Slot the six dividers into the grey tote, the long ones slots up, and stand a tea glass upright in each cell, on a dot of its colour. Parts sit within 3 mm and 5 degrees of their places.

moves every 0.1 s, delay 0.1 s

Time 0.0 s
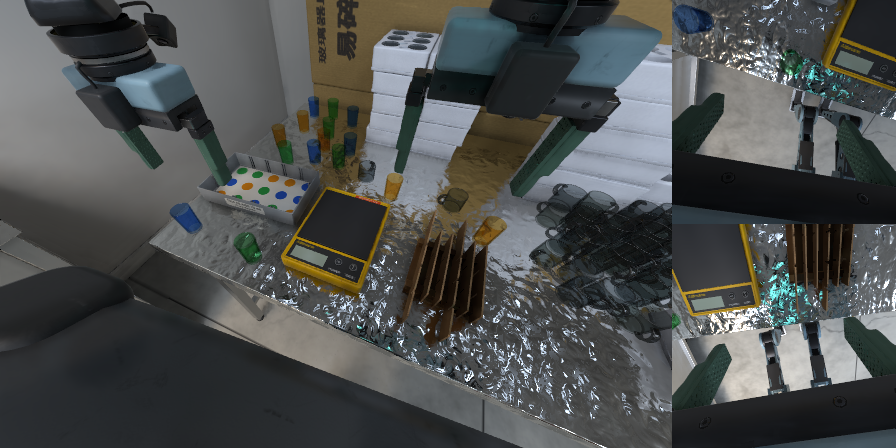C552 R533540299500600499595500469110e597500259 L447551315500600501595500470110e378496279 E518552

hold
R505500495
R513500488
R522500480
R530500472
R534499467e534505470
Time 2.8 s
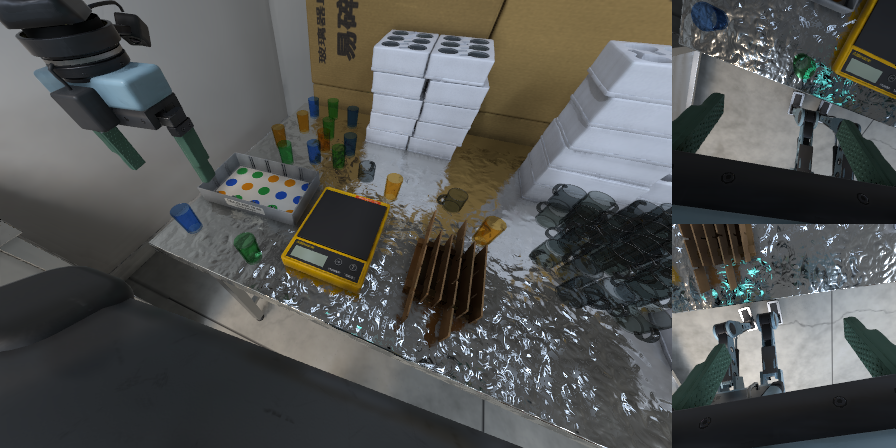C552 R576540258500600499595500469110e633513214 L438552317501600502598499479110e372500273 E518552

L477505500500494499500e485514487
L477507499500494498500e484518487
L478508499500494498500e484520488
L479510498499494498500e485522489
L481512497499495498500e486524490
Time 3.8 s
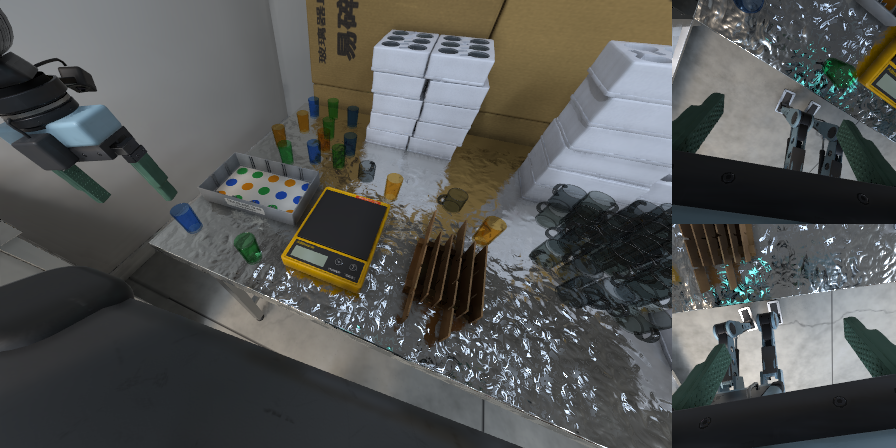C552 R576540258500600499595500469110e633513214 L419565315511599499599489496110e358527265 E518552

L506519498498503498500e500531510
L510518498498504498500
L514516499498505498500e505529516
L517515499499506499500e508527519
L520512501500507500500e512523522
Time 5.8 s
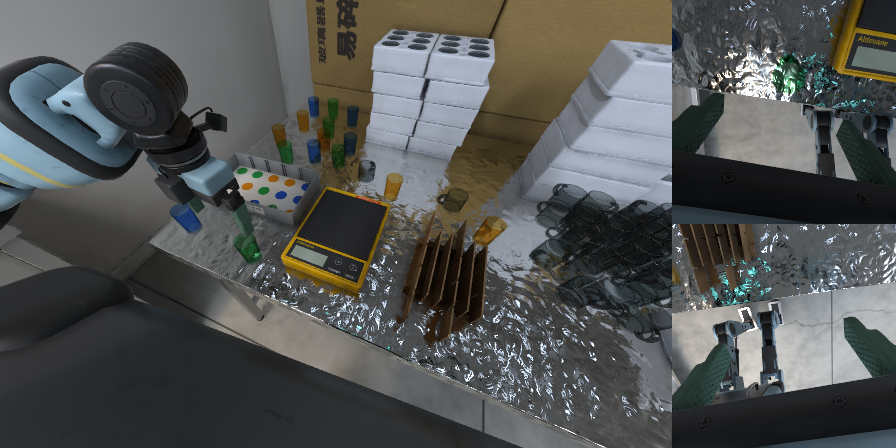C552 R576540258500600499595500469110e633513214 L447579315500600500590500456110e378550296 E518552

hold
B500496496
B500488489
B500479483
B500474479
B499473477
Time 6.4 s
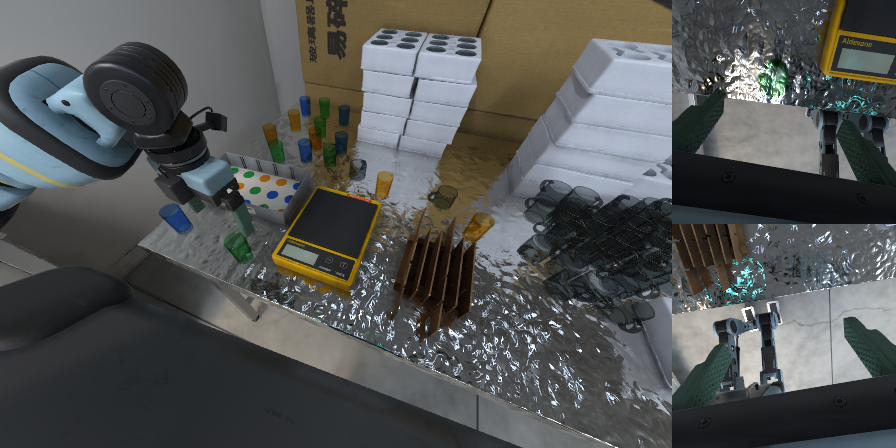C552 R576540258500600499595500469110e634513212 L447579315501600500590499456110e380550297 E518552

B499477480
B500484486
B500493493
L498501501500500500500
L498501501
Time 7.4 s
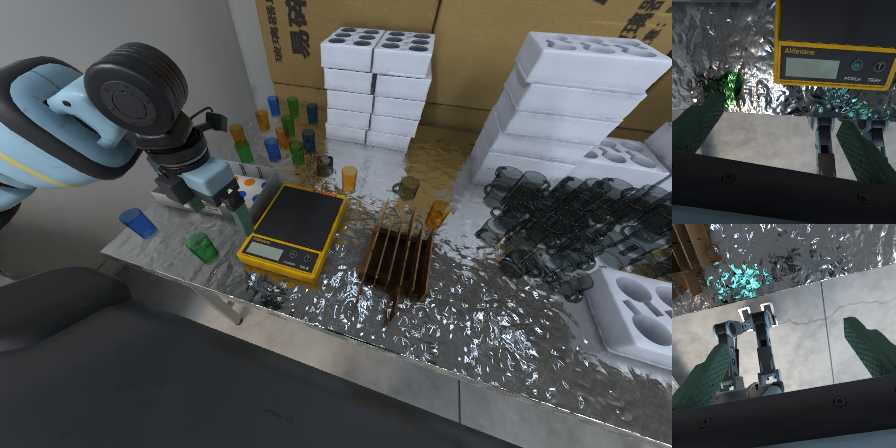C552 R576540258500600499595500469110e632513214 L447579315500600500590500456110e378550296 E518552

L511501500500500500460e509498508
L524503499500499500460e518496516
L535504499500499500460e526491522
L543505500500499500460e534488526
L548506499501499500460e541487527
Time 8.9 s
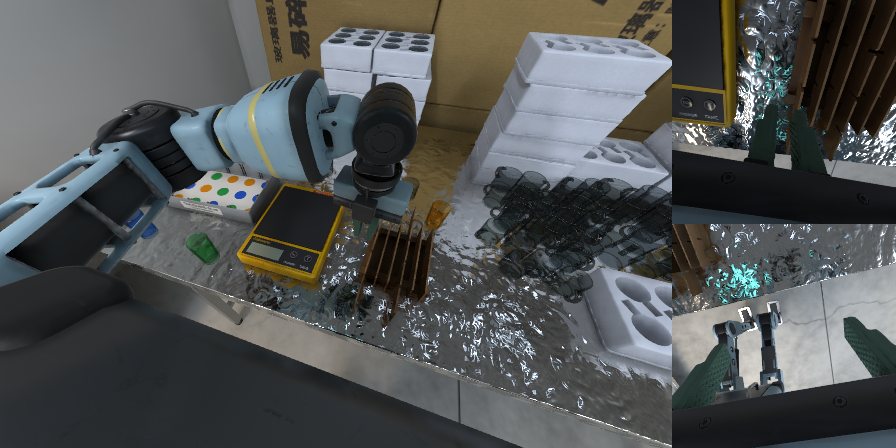C552 R576540258500600499595500469110e633513214 L518588315500600500593500462014e443546319 E518552

L548510499
L542510499500499499500
L533511499500498499500e530500492
L521511500e520501494
L511508500
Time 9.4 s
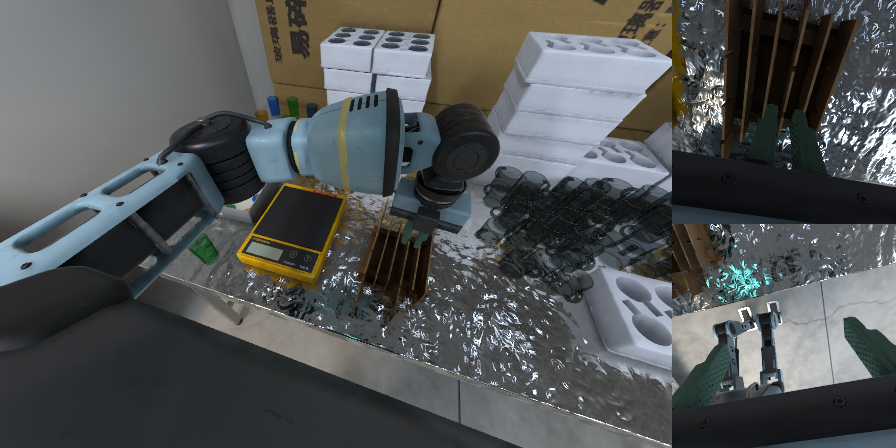C552 R576540258500600499595500469110e632513214 L538594314500600499594500465014e462547315 E518552

L504504500
hold
hold
L497513503501499500500
L494525505501498500500
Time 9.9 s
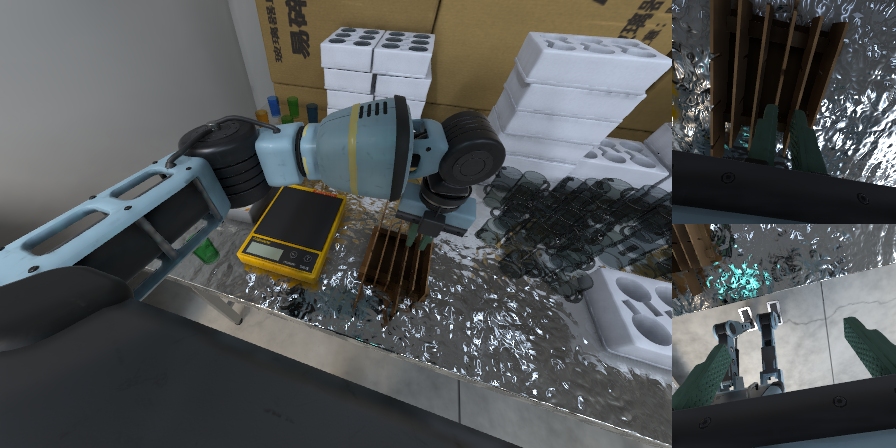C552 R576540258500600499595500469110e633513214 L539595314500600500594500465014e463548315 E518552

L495525504500498500500
L499519501
L500515500
L500510500
L500505500
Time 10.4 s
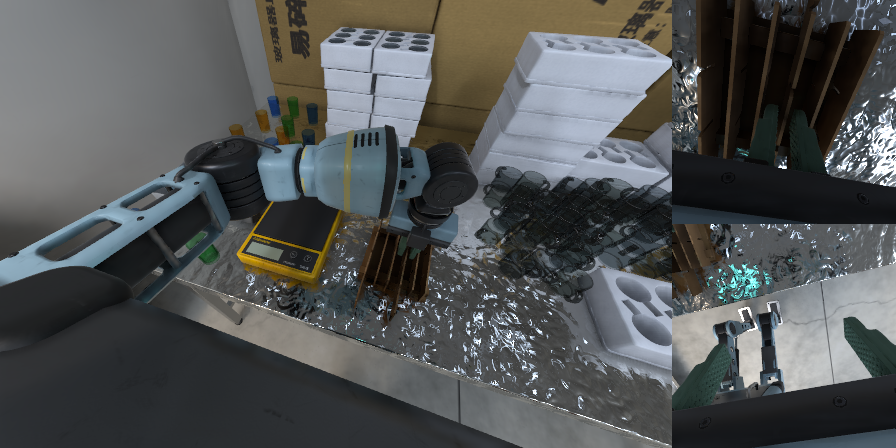C552 R576540258500600499595500469110e633513214 L537607316500600500594500467014e461554314 E518552

hold
hold
L500500500500500500486
hold
hold
hold
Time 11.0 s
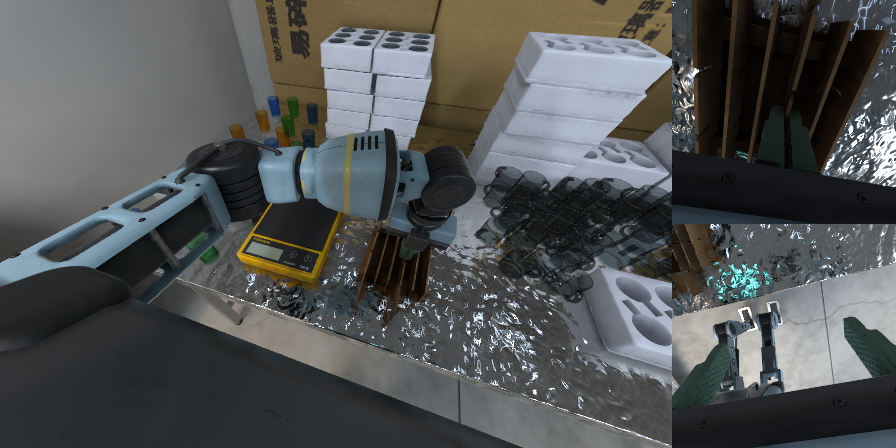C552 R576540258500600499595500469110e633513214 L537608316500600500594500467002e461555314 E518552

L500494500
L500483500
L499470501500501500500e500482503
L497459502500504500500e498475504
L487458508500508501500
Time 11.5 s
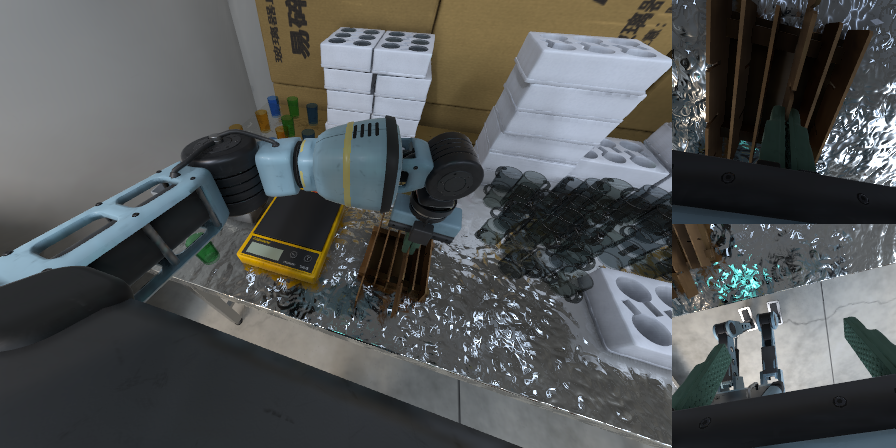C552 R576540258500600499595500469110e633513214 L537598316500600500594500466002e461547315 E518552

L472468516499513501500
L460479522499516500500
L455488525499517500500
L454493526500517501500
L454497526500516501500e458496503
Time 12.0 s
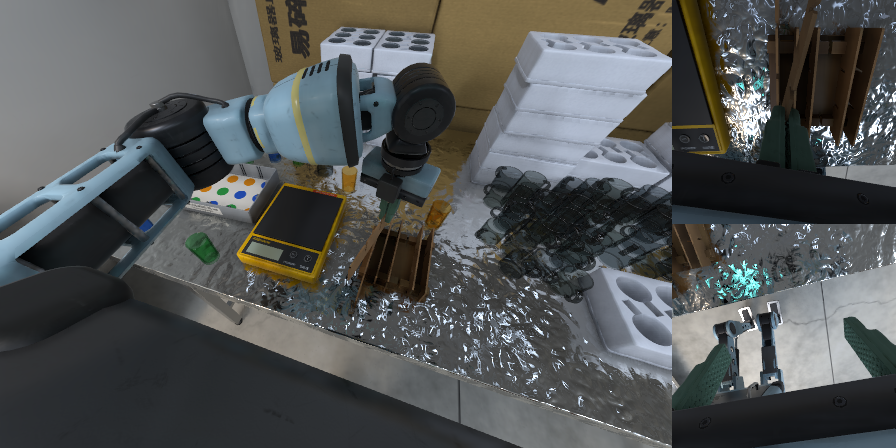C552 R576540258500600499595500469110e633513214 L519584326500600500581500442002e442543319 E518552

L454499527500516500500e458496501
L454500527499517500500
L453501526499517501500
L454500526500517501500
L455500525500517500500
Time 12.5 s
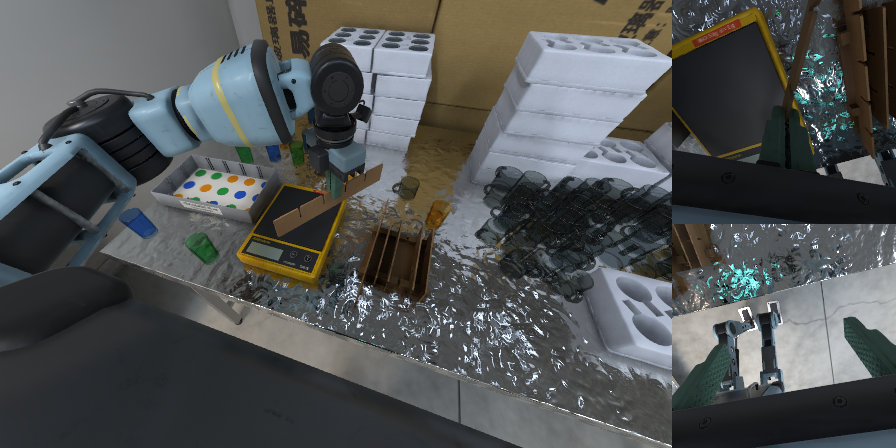C552 R576540258500600499595500469110e633513214 L492584340500600500558500419002e419543318 E518552

L454500526500517500500
L454500527500516501500e470496491
L454500526500517501500
L453500526500517500500
L453500526500517500500
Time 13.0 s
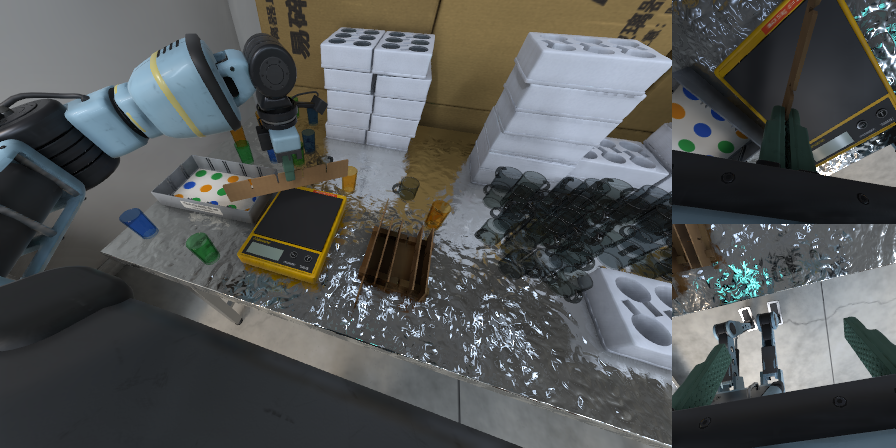C552 R576540258500600499595500469110e633513214 L467584355500600500529500404002e402543313 E518552

L454500527500517500500
L454500526499517500500
L454501526500517501500e488497494
L454501526500517501500e490494495
L455503526500517500500
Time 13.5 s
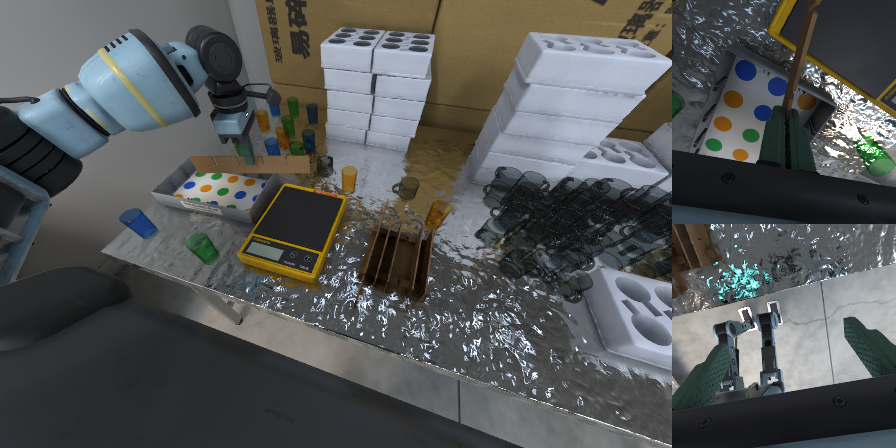C552 R576540258500600499595500469110e633514214 L441584369500600500498500400002e395541309 E518552

L454507526500517500500
L460511523500513500500
L469516518500507500500
L479517512501503500500
L490514506
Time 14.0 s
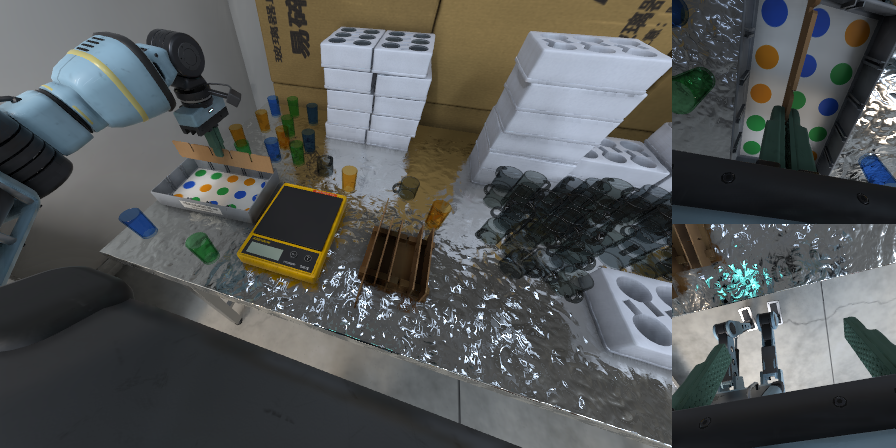C552 R576540258500600499595500469110e633513214 L420589380500600499476499403002e394542309 E518552

L497509502
L500504501
hold
hold
L495502499500499500500
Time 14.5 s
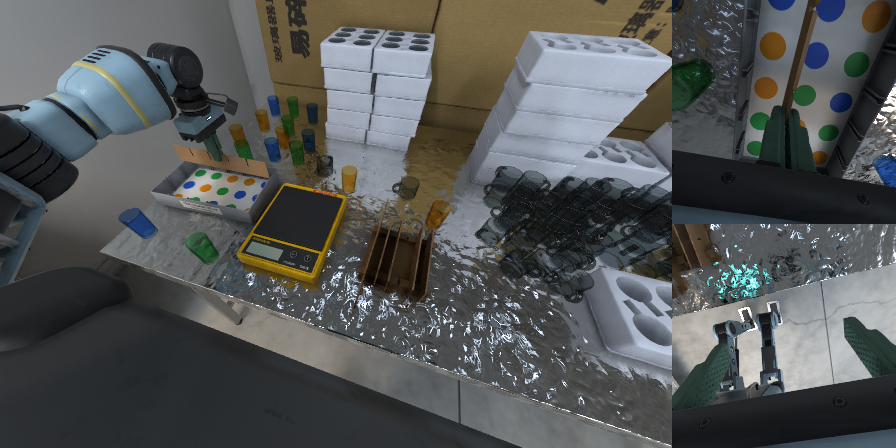C552 R576540258500600499595500469110e633513214 L417593382500600500475500403002e394544309 E518552

L490503498500498499500
L492504498
L497504499
L500504500
L500506500
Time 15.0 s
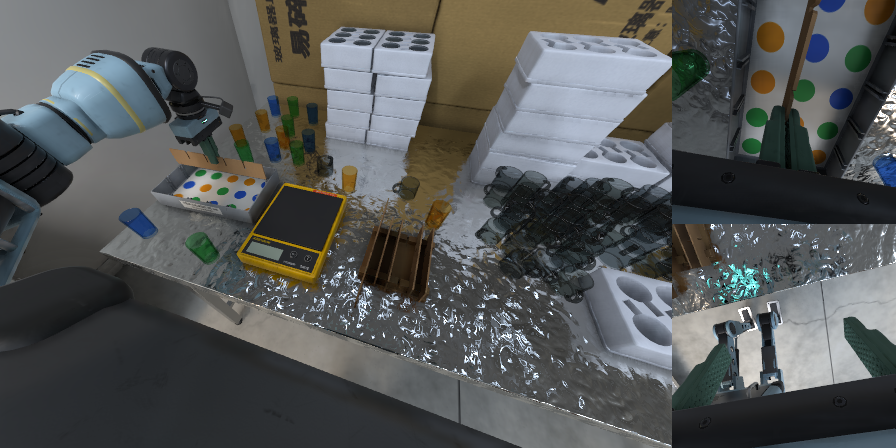C552 R576540258500600499595500469110e633513214 L414595381501600500477501403002e392545308 E518552

L500510500
L500512500
L500508500
hold
hold
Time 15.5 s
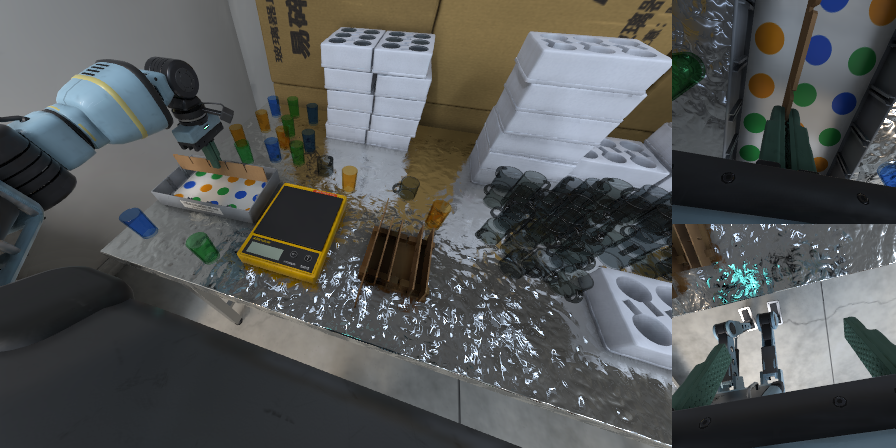C552 R576540258500600499595500469110e633513214 L414598381503600500477501403002e392546308 E518552

hold
L500498500
L500492500
L501487501500500502500
L501487500e501491501
L500492500
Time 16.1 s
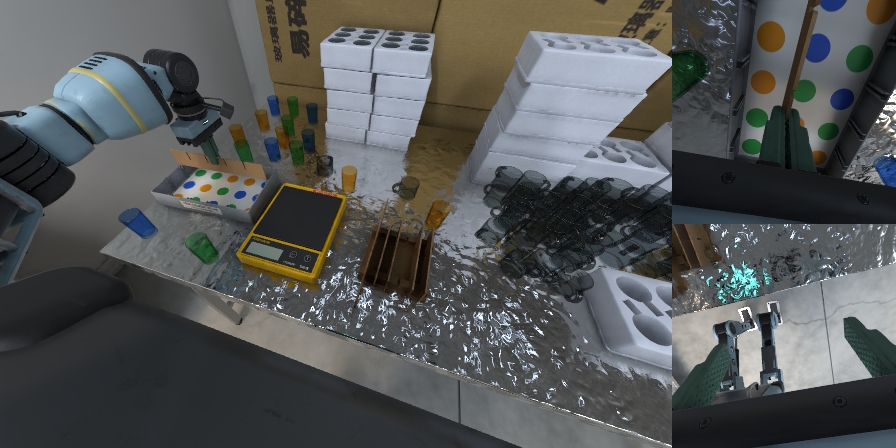C552 R576540258500600499595500469110e632513214 L415594381501600500477500403002e392544308 E518552

L499497500
hold
hold
L500502500
L500505501
L500507501
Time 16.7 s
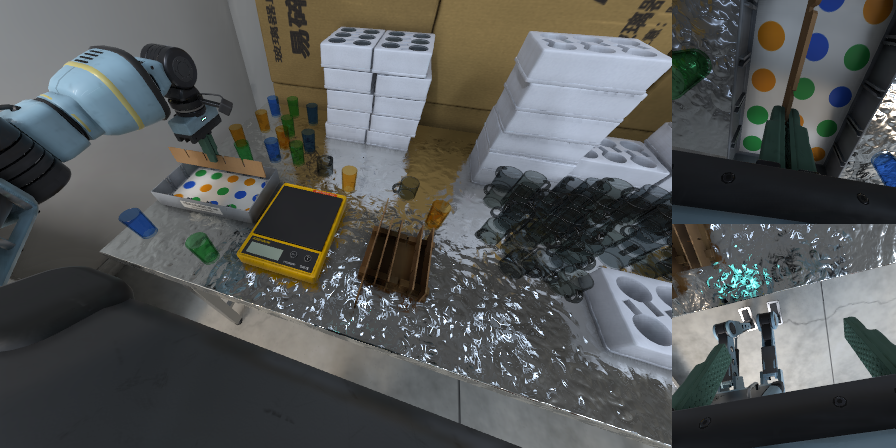C552 R576540258500600499595500469110e633513214 L414594381501600500477500403002e393544308 E518552

L501507500
L500509500
L500512500
L500509500
hold
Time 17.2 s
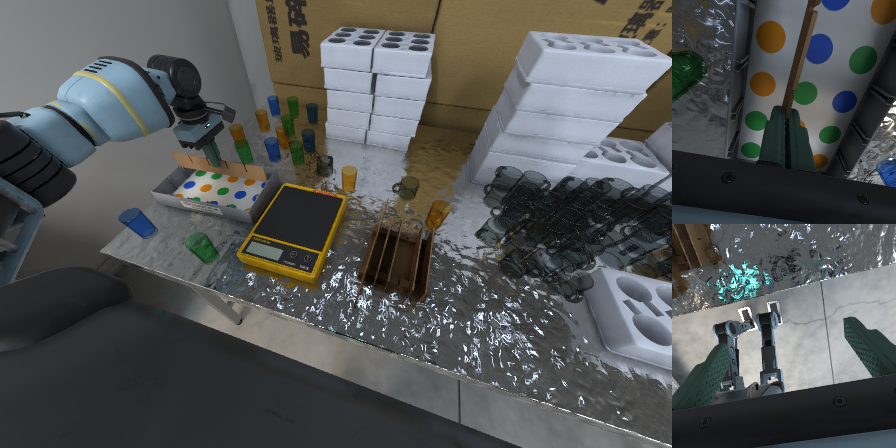C552 R576540258500600499595500469110e633513214 L415599381501600500477500403002e393546308 E518552

hold
L500506500
L500513500
L500517500
L500516500
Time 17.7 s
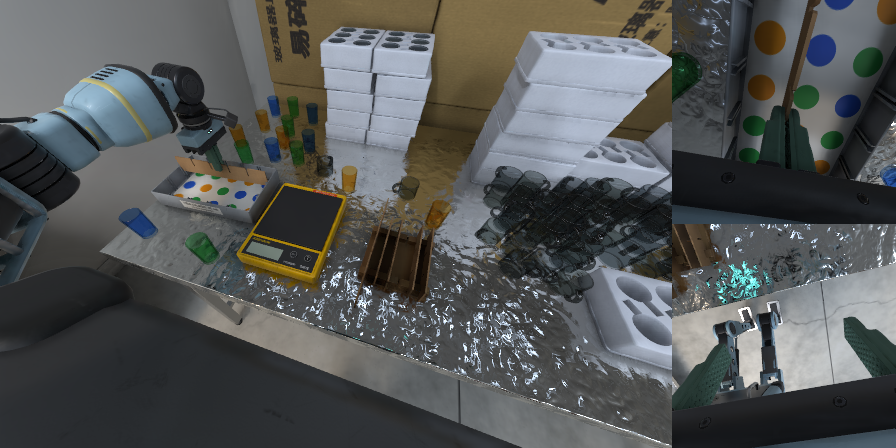C552 R576540258500600499595500469110e633513214 L414603381501600500477500403002e393548308 E518552

L500512500
L500509500
L500506500
L501504500500500500512
hold
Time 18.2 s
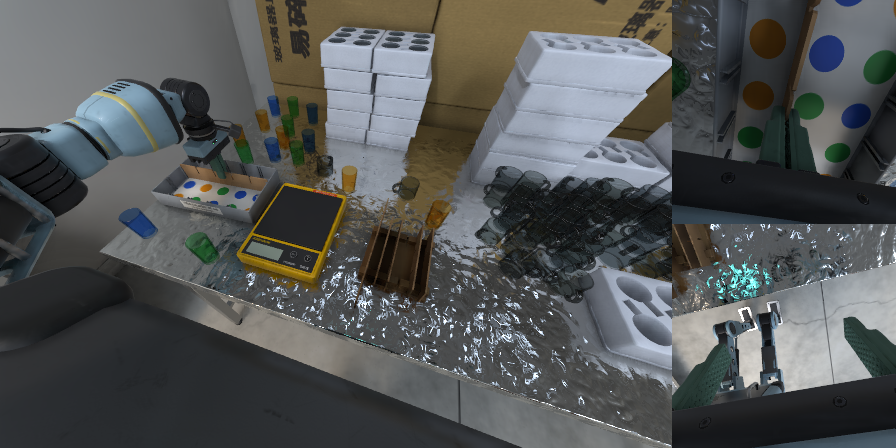C552 R576540258500600499595500469110e633513214 L414608381500600500477500403002e393550308 E518552

L500502500
hold
L500498500
L500488500
L502477499500499500500
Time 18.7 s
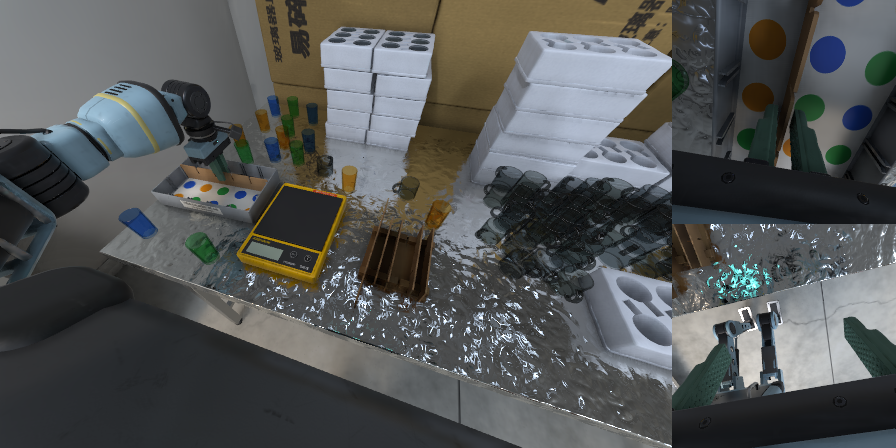C552 R576540258500600499595500469110e633513214 L415608381500600500477500403014e393549308 E518552

L510468494500493500500
L521464487501486500500e493486497
L532472481501483500500e495487499
L541483476500482500500
L545492474499483500500
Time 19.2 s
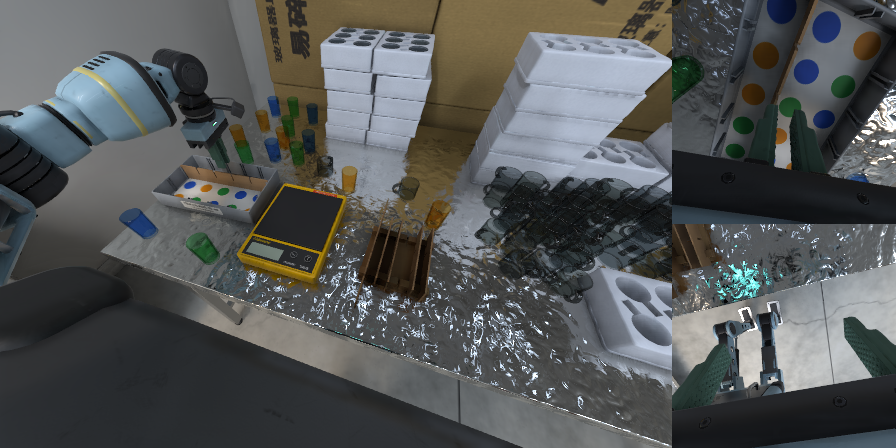C552 R576540258500600499595500469110e633513214 L426592375501600501498501400014e391544307 E518552

L546495473500483500500
L547498473500482500500
L547499473500482500500
L546500473499483500500e515499508
L547500473499483500500
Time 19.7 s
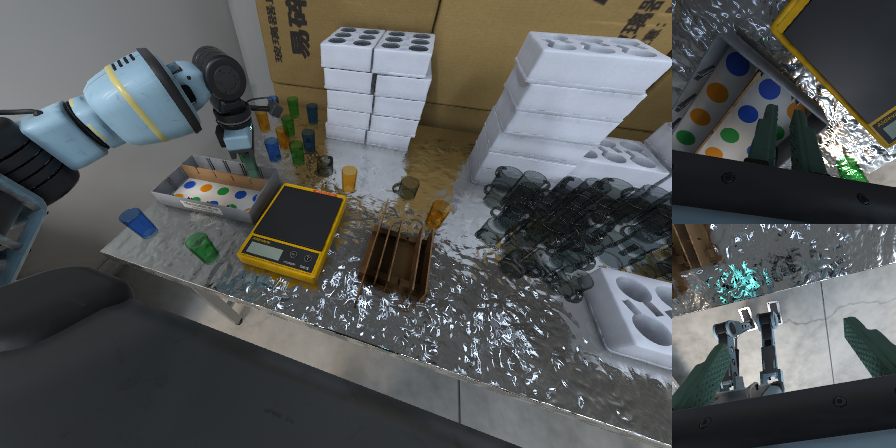C552 R576540258500600499595500469110e633513214 L452590360500600501531501405014e396545310 E518552

L546500474500482499500
L546501473500482499500
L546500473500482500500
L547500474500482500500e532501511
L547500474500483500500e533498510
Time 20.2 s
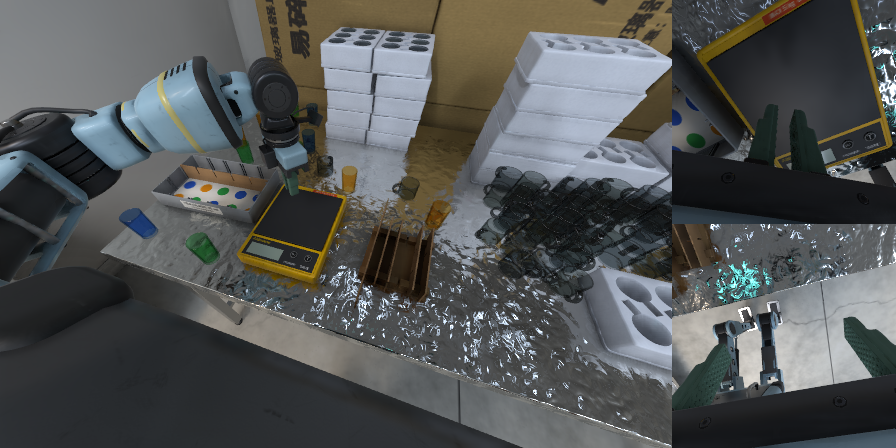C552 R576540258500600499595500469110e633513214 L475591347500600500558501419014e407546315 E518552

L547500473500483499500
L546501473500482499500
L546501473500482500500
L546503473500482500500
L545506474500483499500
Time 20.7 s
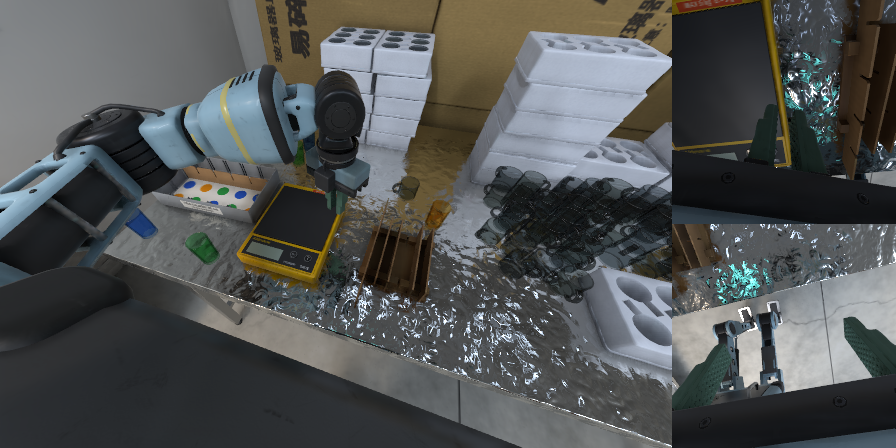C552 R576540258500600499595500469110e633513214 L504591331500600500584500445014e432547319 E518552

L538509478500485499500e535503499
L530511483501488500500
L519510490501492500500
L508510495500495499500
L502506498
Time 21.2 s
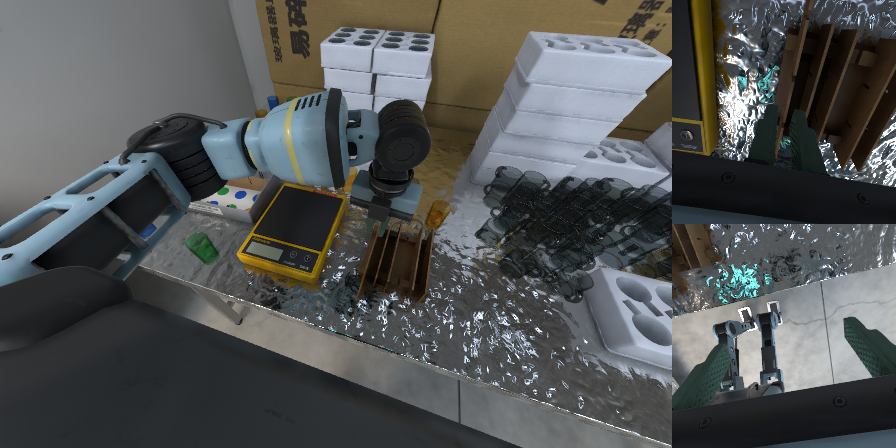C552 R576540258500600499595500469110e632513214 L520596322499600501594501466014e445550319 E518552

hold
hold
hold
L500508501
L500516501
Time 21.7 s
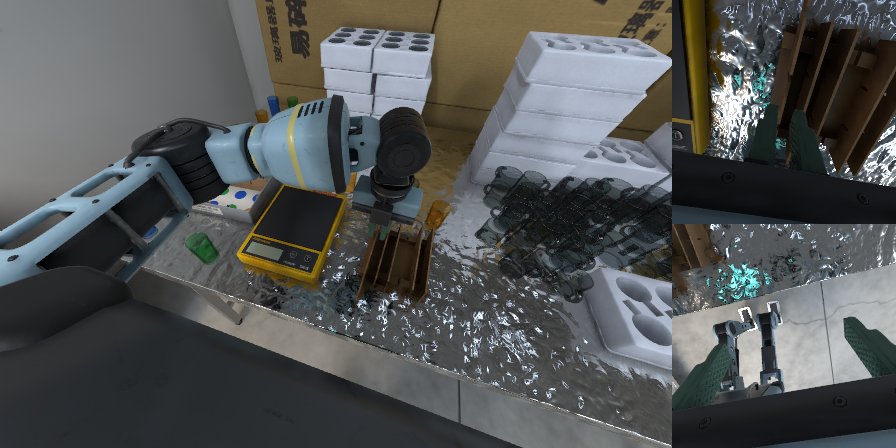C552 R576540258500600499595500469110e633513214 L521598322500600500594500467014e445551318 E518552

L500518500
L500517500
L500515500
L500510500
L500506500
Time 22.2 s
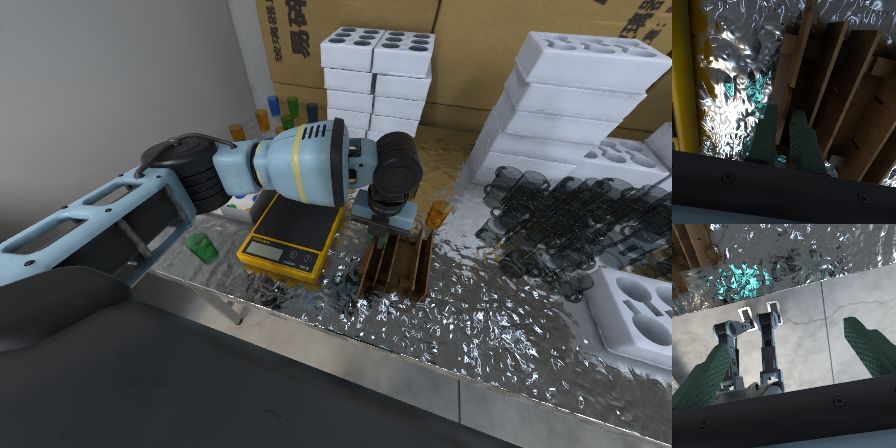C552 R576540258500600499595500469110e633513214 L521607322500600500594500467014e445556318 E518552

hold
hold
L500499500500500500486
hold
hold
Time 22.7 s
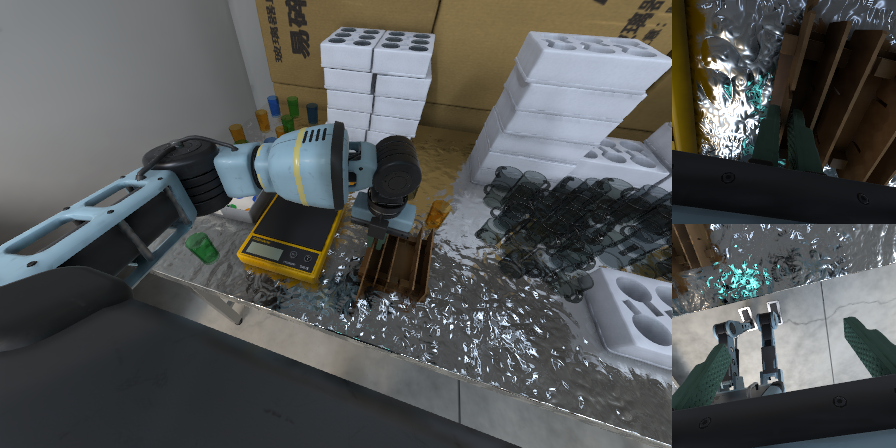C552 R576540258500600499595500469110e633513214 L521607322500600500594500467002e445556318 E518552

hold
L500498500
L500489500
L499477500
L497465501500503501500e500479503
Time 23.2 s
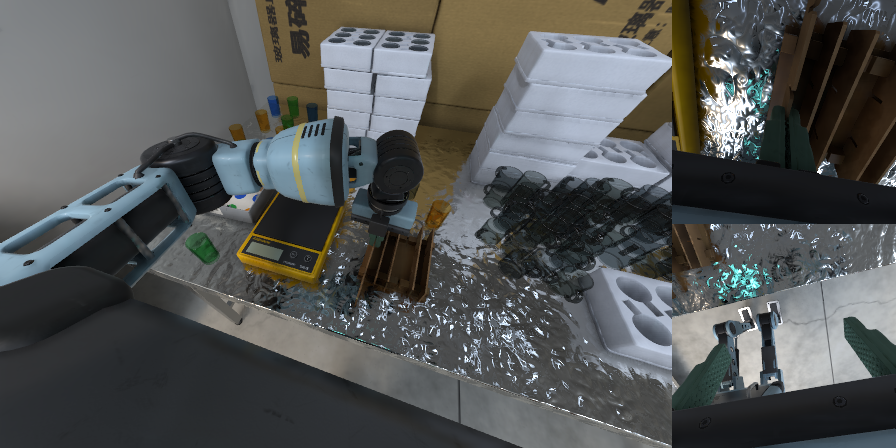C552 R576540258500600499595500469110e633513214 L520602322500600500594500467002e445554318 E518552

L494457503500506501500e497473504
L481463508499511500500
L466474514499516500500
L457483519499518500500
L455491520499518501500
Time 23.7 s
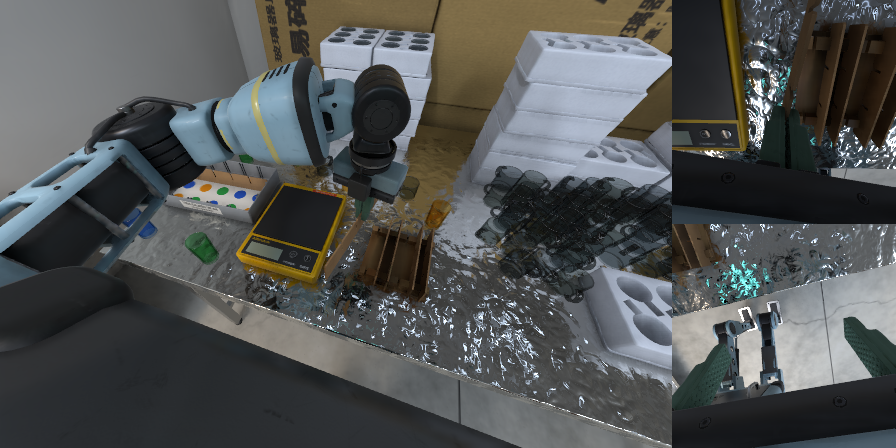C552 R576540258500600499595500469110e632513214 L510585326501600500586500449002e437545320 E518552

L454495520500518501500
L454498520500518501500
L454499520500518500500e461497492
L454500520499518500500e461496490
L455500519499518501500
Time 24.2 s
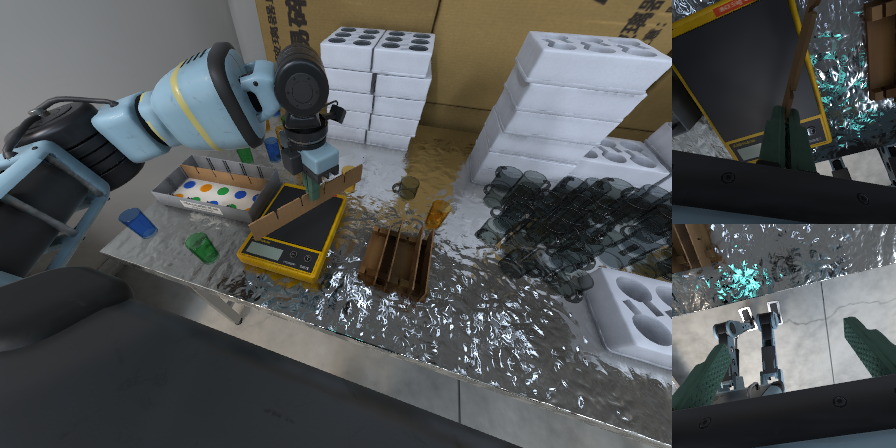C552 R576540258500600499595500469110e633513214 L484583337500600500563500422002e414544317 E518552

L455501520500518501500
L454500520500518500500
L454500520500518500500
L454500520500518500500
L454500520500518500500e476496486
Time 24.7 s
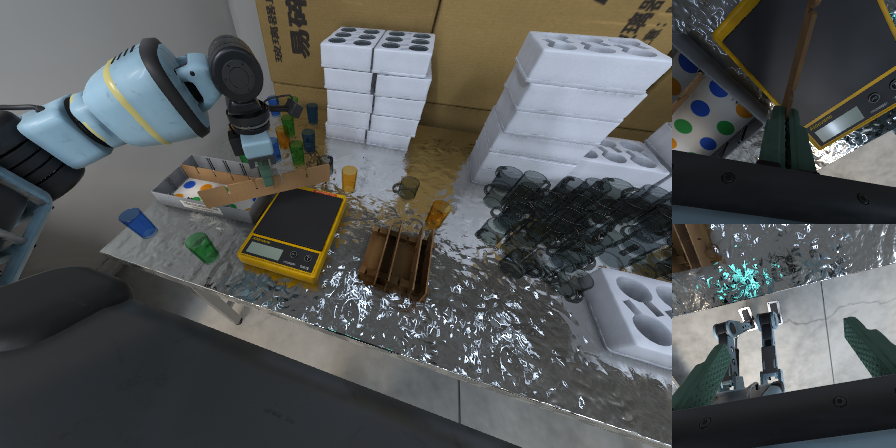C552 R576540258500600499595500469110e633513214 L456583349500600500529500404002e393544308 E518552

L454500520500518501500e479495487
L455500520500518501500e482497488
L455501520499518500500e484500488
L454502520500518500500e486500489
L455506519500518500500e488498491
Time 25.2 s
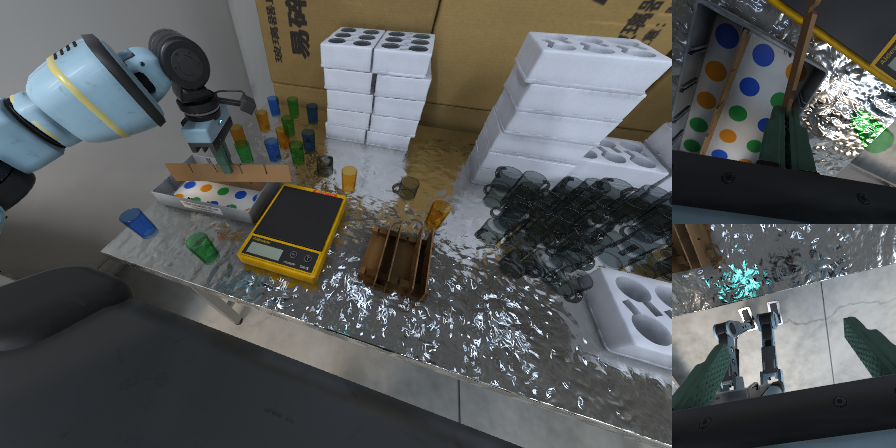C552 R576540258500600499595500469110e633513214 L432584359500600499499499400002e384543303 E518552

L456509519500517500500
L463512517500512500500
L472515513
L483515507500502501500
L493512502
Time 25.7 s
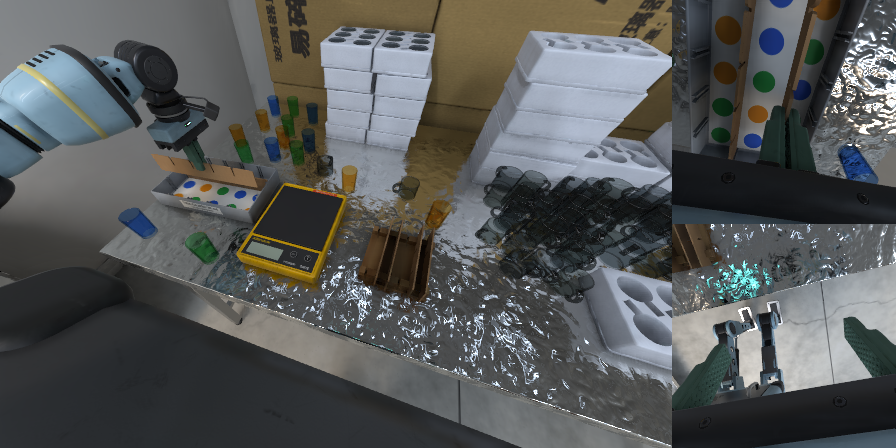C552 R576540258500600499595500469110e633513214 L412591367500600499477499403002e380544299 E518552

L499506501501500500500
L500502500
hold
hold
L500503499
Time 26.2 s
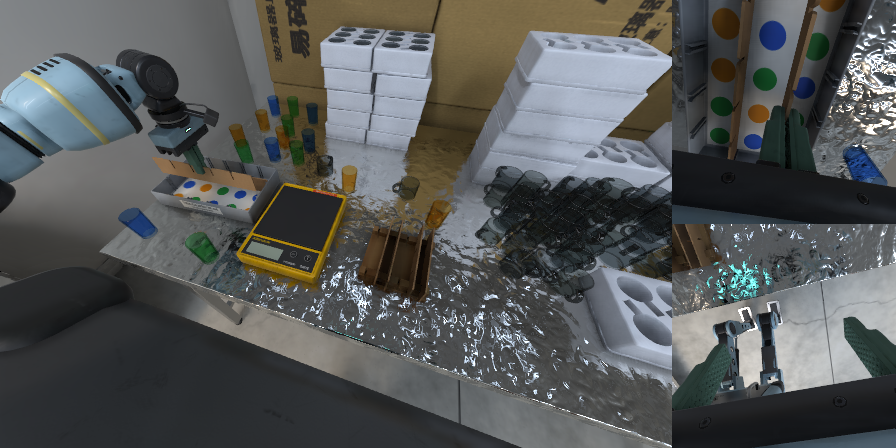C552 R576540258500600499595500469110e633513214 L411592367500600500477500403002e379544298 E518552

L500507499500500499500
L500508499
L500507500
L500509500
L501512500
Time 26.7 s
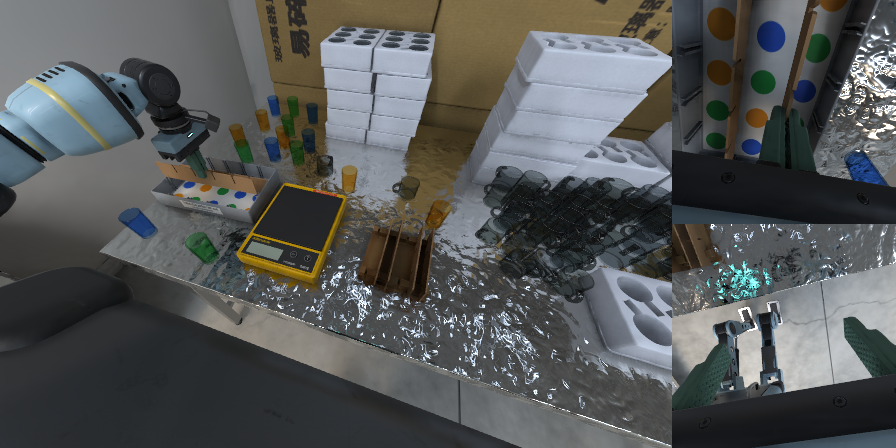C552 R576540258500600499595500469110e632513214 L411596367501600500477500403002e379546298 E518552

L501509500
hold
hold
hold
L500506499
L499513499500500499500
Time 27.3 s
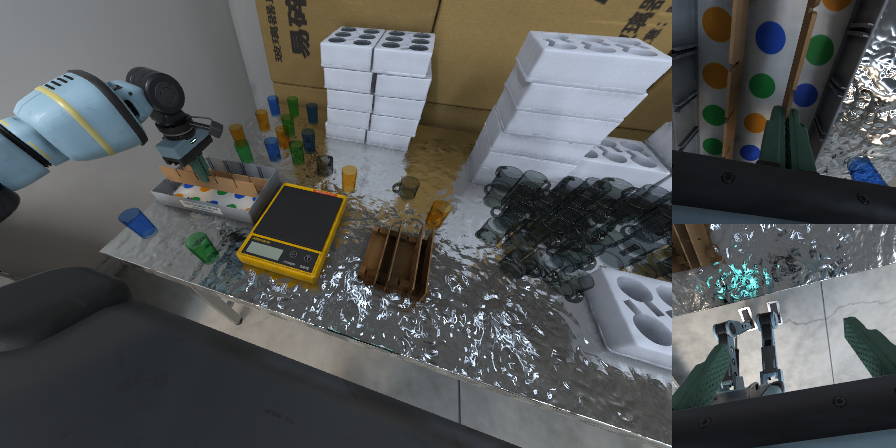C552 R576540258500600499595500469110e632513214 L411599367501600500477501403002e379547298 E518552

L499516499
L500516500
L500513500
L500509500
L500506500
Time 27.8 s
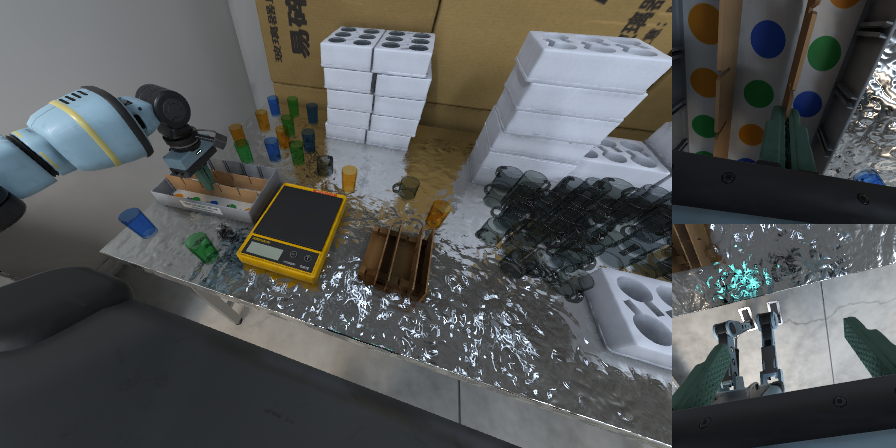C552 R576540258500600499595500469110e632513214 L411607367501600500477501403002e379549297 E518552

L500504500500500500512
hold
hold
hold
L500498500
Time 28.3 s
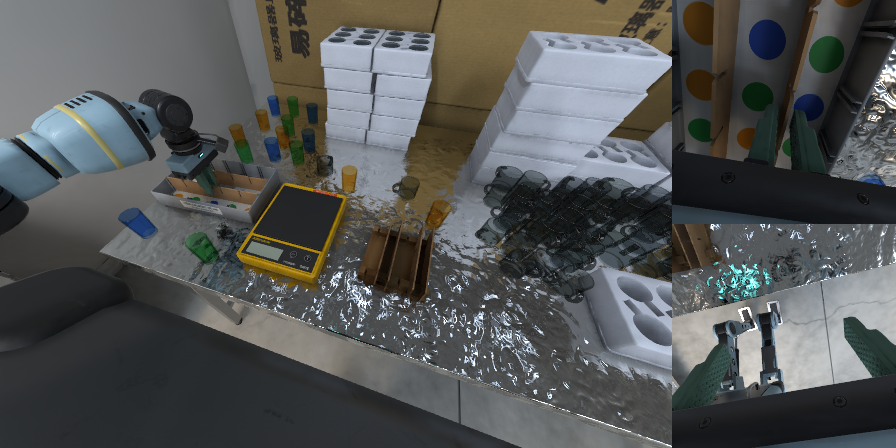C552 R576540258500600499595500469110e633513214 L411608367501600500477501403014e379550297 E518552

L500488500
L502477499500499500500
L512468495500494500500e499487500
L524465490501488501500
L536472485500486501500
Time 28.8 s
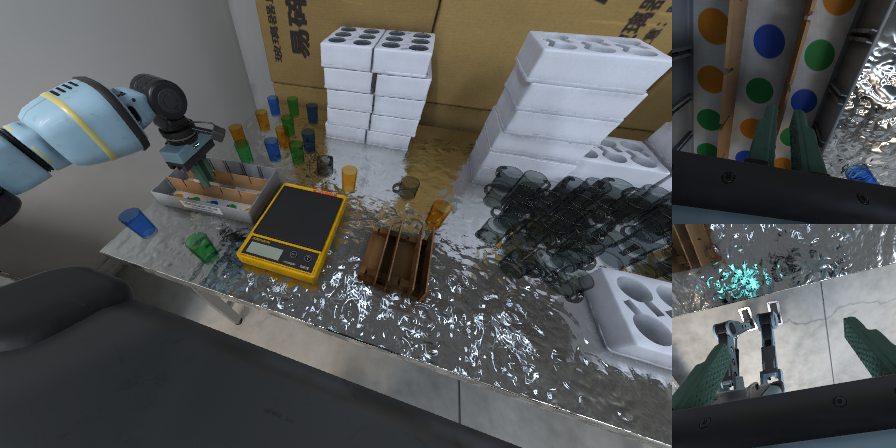C552 R576540258500600499595500469110e633513214 L413599366502600500481501402014e379547298 E518552

L545483482500485500500
L549491481500485500500
L550495479500485500500
L550498479500485500500e519501514
L550499480500486500500e520499514
